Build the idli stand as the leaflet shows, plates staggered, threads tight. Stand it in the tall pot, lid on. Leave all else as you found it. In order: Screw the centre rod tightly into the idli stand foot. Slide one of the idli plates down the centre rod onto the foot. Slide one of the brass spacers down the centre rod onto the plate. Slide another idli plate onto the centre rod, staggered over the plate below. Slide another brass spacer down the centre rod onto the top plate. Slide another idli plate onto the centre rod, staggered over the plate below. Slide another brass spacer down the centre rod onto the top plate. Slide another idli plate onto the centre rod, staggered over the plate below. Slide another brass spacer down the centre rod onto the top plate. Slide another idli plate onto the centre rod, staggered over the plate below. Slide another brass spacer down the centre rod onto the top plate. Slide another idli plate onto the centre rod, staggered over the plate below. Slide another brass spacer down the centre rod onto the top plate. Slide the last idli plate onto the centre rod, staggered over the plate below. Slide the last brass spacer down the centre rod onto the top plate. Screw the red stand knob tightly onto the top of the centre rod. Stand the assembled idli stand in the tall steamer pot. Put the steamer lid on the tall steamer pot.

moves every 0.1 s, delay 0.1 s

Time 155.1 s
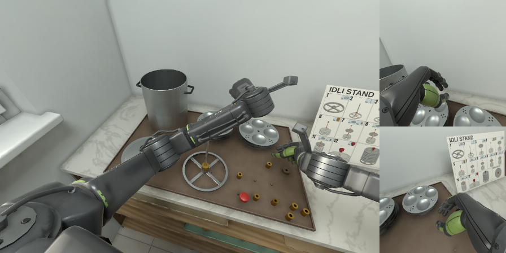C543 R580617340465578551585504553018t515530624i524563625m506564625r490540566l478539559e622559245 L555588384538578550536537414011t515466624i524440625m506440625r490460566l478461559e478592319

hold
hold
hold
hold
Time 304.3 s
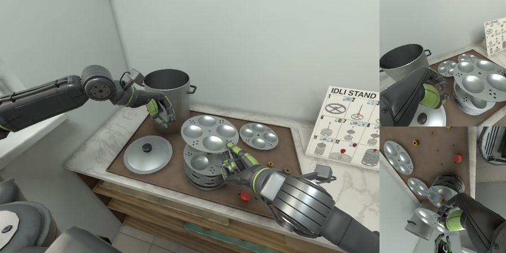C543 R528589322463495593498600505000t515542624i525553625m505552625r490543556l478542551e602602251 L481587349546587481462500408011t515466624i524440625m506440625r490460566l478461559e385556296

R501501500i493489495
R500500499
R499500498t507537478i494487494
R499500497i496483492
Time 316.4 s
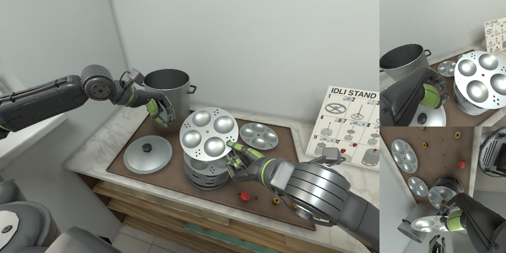C543 R530585322454502589509600502000t509545622i523551624m506556627r490543556l478542551e605595254 L481587349546587481462500408011t515466624i524440625m506440625r490460566l478461559e384556296

R501499499499502501500
R501498499497504502500
R501497499495505503500
R501497499494506503500
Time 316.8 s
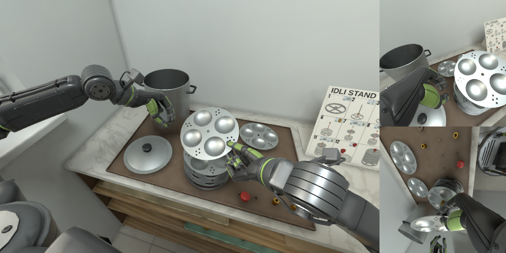C543 R530585322457504590508600499000t509545622i523551624m506556627r490543556l478542551e604595255 L481587349546587481462500408011t515466624i524440625m506440625r490460566l478461559e384556296

R501497499495507503500
R501498499496506503500
R501501498497504502500
R501504498
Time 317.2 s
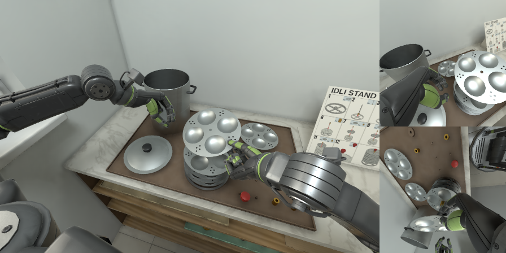C543 R530585323465510593503600491000t509545622i523551624m506556627r490543556l478542551e601595259 L481587349546587481462500408011t515466624i524440625m506440625r490460566l478461559e385556296

R501506498
R501505499500500501500
R501503500
R501501501
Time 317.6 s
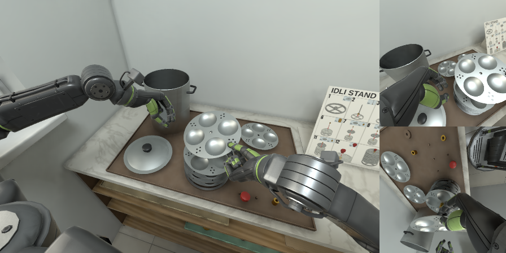C543 R530587323466511593502599489000t509545622i523551624m506556627r490543556l478542551e601596258 L481587349546587481462500408011t515466624i524440625m506440625r490460566l478461559e384556296

R499500500i497486493m498472480
R498499498
R498499496
R500500495
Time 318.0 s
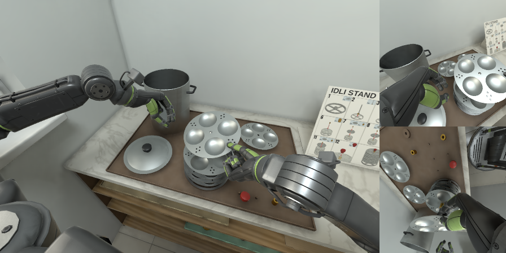C543 R530588323466511594501599489000t509545622i522551624m506556627r490543556l478542551e601596258 L481587349546587481462500408011t515466624i524440625m506440625r490460566l478461559e384556296

R503500496
R504500498
R503500500
R502500501
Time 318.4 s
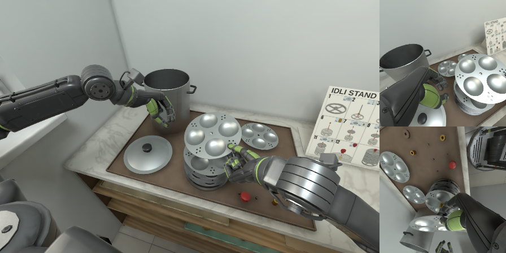C543 R531588322466511593502599489000t509545623i522551624m506556627r490543556l478542551e602597257 L481587349546587481462500408011t515466624i524440625m506440625r490460566l478461559e385556296

R500502499
R499504498
R499503498
hold
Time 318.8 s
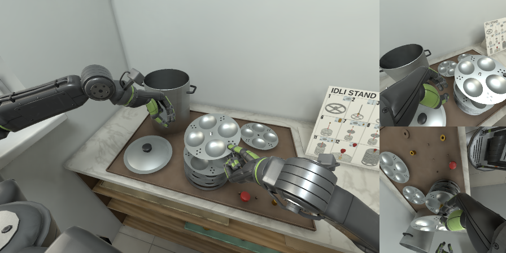C543 R531590323466511593502599489000t509545623i522551624m506556627r490543556l478542551e601597256 L481587349546587481462500408011t515466624i524440625m506440625r490460566l478461559e384556296

hold
hold
R500505498498500499500
R500513498496500499500
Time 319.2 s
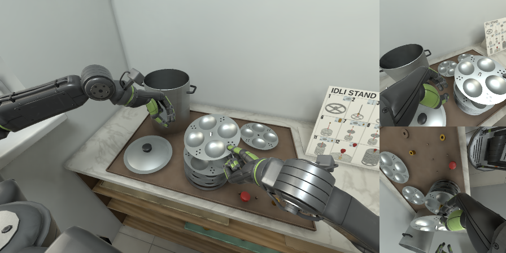C543 R531591323466511593502599488000t509545623i522551624m506556627r490543556l478542551e601598256 L481587349546587481462500408011t515466624i524440625m506440625r490460566l478461559e384556296

R500523499495500498500
R501529499494500498500
R501528498493500497500
R501523498492500497500
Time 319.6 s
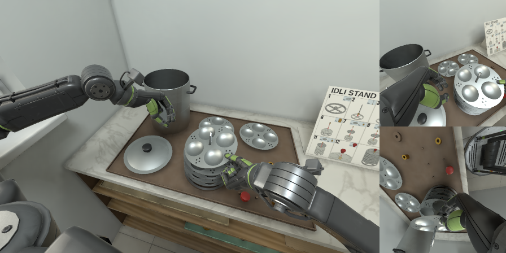C543 R531602323467521592505598480000t509544623i522551624m506555627r490543556l478542551e601600254 L481587349546587481462500408011t515466624i524440625m506440625r490460566l478461559e384556296

R500516498493500498500
R500509498495500498500t515526487i498489495m498479487
R501504498497500499500t506509497i499495498m499492496
Rt499499500i500499499m500501500
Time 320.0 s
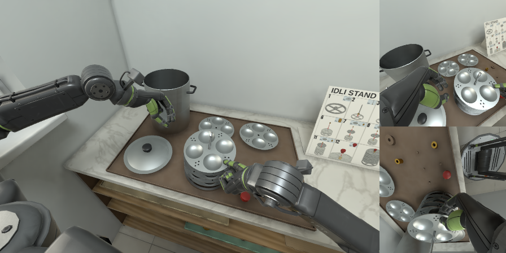C543 R531609323468530590508595471000t510544623i522554625m507555627r490543556l478542551e599601255 L481587349546587481462500408011t515466624i524440625m506440625r490460566l478461559e384556296

R501499499t499497500i500501499m500503500
Rt500495500i500503500m500505500
Rt504490500i500508500m500507499r500498503l500498504
R500499499t506490501i501509500m500506499r500497504l500499503
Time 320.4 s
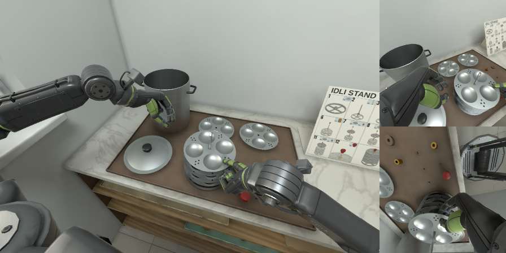C543 R531609323468531590508595470003t509539623i522557625m506559626r490543556l478542551e599601255 L481587349546587481462500408011t515466624i524440625m506440625r490460566l478461559e384556296

Rt504494501i501505500r500500505l501498505
Rt502499501i501500501m500502499r500499504l501500503
Rr500500502l500500503
Rm500500499r500500502l500500502
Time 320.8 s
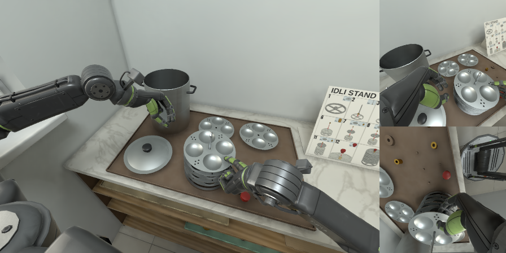C543 R531609323468531590508595470016t514532624i524563625m506563625r490541562l479540556e599601255 L481587349546587481462500408011t515466624i524440625m506440625r490460566l478461559e385556296

Rt501500500i500499500m500499500r500500502
Rr500499503l500500501
R501499497m500499501r500500502l500500501
R503498491r500500502
R506496484l501499501
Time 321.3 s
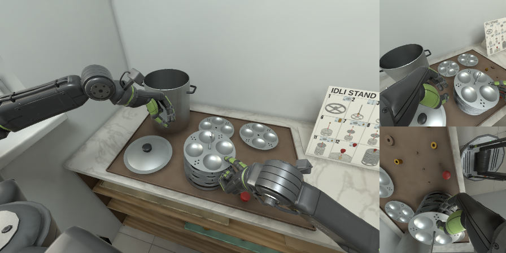C543 R531609322468531590508595470014t515532624i524561626m506562625r490540565l478540558e599601255 L481587349546587481462500408011t515466624i524440625m506440625r490460566l478461559e384556296

R508492479
R509488479501498499500t500494500i500505500m500505500
R512490483503493495500
R515495488505486490500t500496500
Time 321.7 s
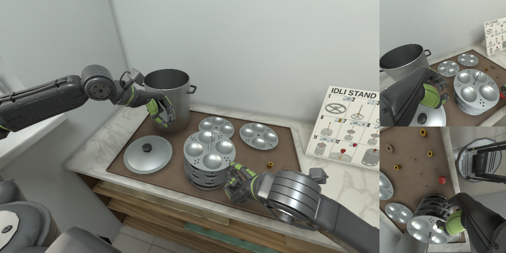C543 R534606315467531589509595471017t515531624i524563626m506563625r490540566l479539559e603600251 L481587349546587481462500408011t515466624i524440625m506440625r490460566l478461559e384556296

R519503492508478484500
R523508495511472480500
R525509496512470478500
R525509496511469477500
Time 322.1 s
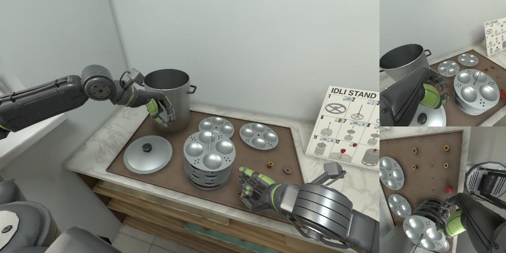C543 R541607311448530580537592489025t515527624i524566626m506567625r490540566l479539559e615594240 L481587349546587481462500408011t515466624i524440625m506440625r490460566l478461559e384556296

R524510496511469477500
R523510497512469477500
R523509497512469477500
R523509497512469477500
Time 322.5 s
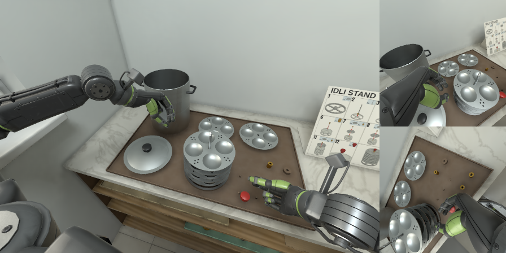C543 R551612309428541556563572528025t515527624i524566626m506567625r490540566l479539559e624584226 L481587349546587481462500408011t515466624i524440625m506440625r490460566l478461559e384556296

R523509497511469477500
R522509496511468477500
R521509496512468477500
R520508496512469478500e504484490
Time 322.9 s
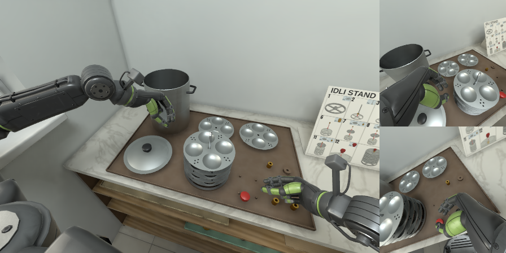C543 R560617307426560529560541569025t515527624i524566626m506567625r490540566l479539559e628576216 L481587349546587481462500408011t515466624i524440625m506440625r490460566l478461559e384556296

R519508497511471479500e503485495
R517508497511473480500
R514508496509476482500 L500499499
R511509496507480485500
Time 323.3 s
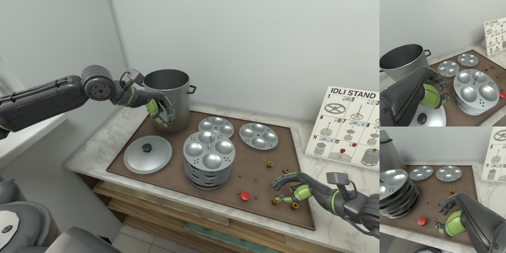C543 R569622306440579510532512594025t515527624i524566626m506567625r490540566l479539559e630570212 L481587349546587481462500408011t515466624i524440625m506440625r490460566l478461559e384556296

R508512497506486489500
R505514498504491493500
R502514498
R500511499
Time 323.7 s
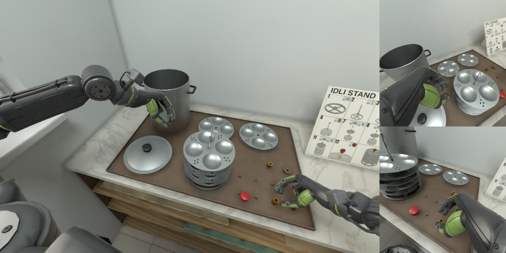C543 R574628304453588505510500599025t515527624i524566626m506567625r490540566l479539559e630569212 L481587349546587481462500408011t515466624i524440625m506440625r490460566l478461559e384557296

R500506499
hold
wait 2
R500499499
R500500499
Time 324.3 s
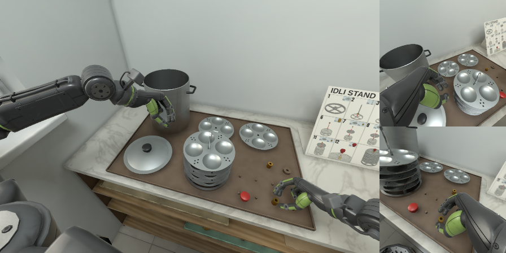C543 R574631304453588505510500600025t515527624i524566626m506567625r490540566l479539559e630571213 L481587349546587481462500408011t515466624i524440625m506440625r490460566l478461559e384557296

R501505501
R502510502
R502512502
R501511501t500505500i500494500m500495500
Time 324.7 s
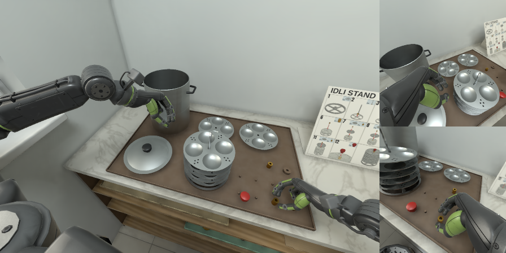C543 R575634305453588505510500600025t515527624i524566626m506567625r490540566l479539559e630572214 L481587349546587481462500408011t515466624i524440625m506440625r490460566l478461559e384557296

R501510500
R500507499t500505500i500494500m500495500
R500504499t500504500i500498500m500495500
Rt500504500m500495500
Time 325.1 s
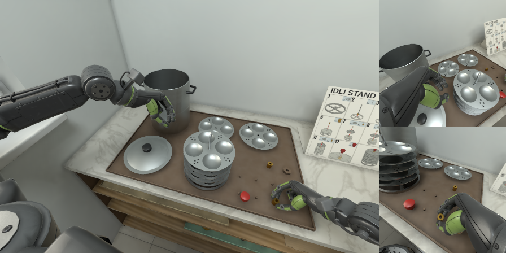C543 R575638306453588505510500600014t515532624i524561626m506561625r490540566l479539559e629574214 L481587349546587481462500408011t515466624i524440625m506440625r490460566l478461559e384556296

Rt500499500i500498499m500499500
Rt500504499i499495499m500499499r500500499
Rt501508497i499494498m500497498r500500497l500500498
Rl501500497
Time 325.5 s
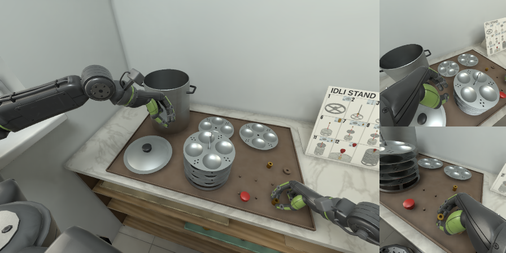C543 R575639306453588505510500600012t515533624i524560626m506560625r490540566l479539559e629574215 L481587349546587481462500408011t515466624i524440625m506440625r490460566l478461559e384556296

Rt501508498i499494498m500496498r500500497
Rr500500497l501500497
R500497499i499493498m499495498
R500490499r499500497l500500498
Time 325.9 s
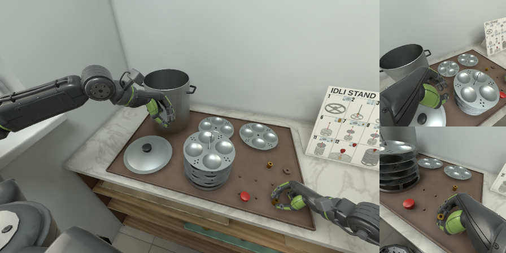C543 R575639306453588505510500600011t515534624i524560626m507560625r491540562l480539555e629574215 L481587349546587481462500408011t515466624i524440625m506440625r490460566l478461559e384556296

R499481499r499500497l500500498
R493475502500501499500t501509497l500500498
R486470508500503499500i499496499r500501497l500501498
R476463515499506498500
